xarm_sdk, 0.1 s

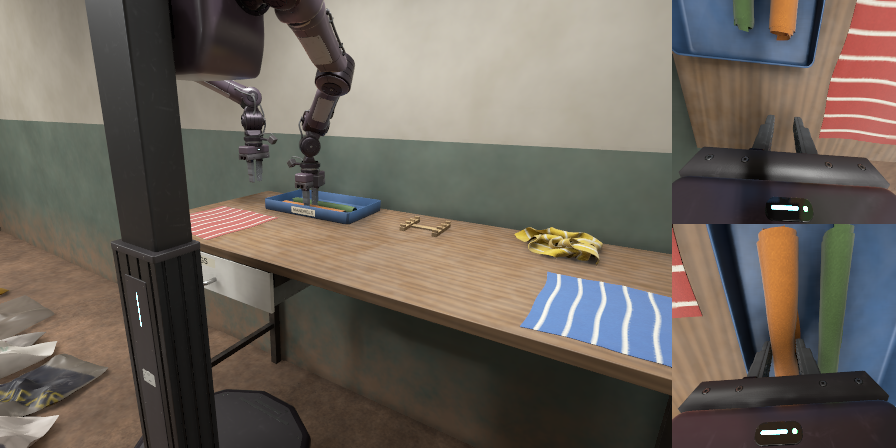R 482 27 874, 1 0 -100, 100 0 1, 33. L 472 275 950, 0 0 -100, -100 0 0, 27. Base. Camera -570 -779 1202, 80 53 -28, 56 -83 0
right.set_servo_cartesian([482.1, 26.5, 873.6, 179.6, 0.2, 89.9])
right.set_gripper_position(259)
left.set_servo_cartesian([471.9, 274.6, 949.7, -179.9, 0.0, -89.9])
left.set_gripper_position(206)
base.move(0.0, 0.0, 0.0)

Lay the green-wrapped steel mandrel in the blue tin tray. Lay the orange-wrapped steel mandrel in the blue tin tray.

right.set_servo_cartesian([482.4, 26.4, 872.9, 179.7, 0.3, 89.9])
right.set_gripper_position(305)
left.set_servo_cartesian([472.4, 274.6, 949.4, -180.0, 0.0, -90.0])
base.move(-0.1, -0.1, 0.0)
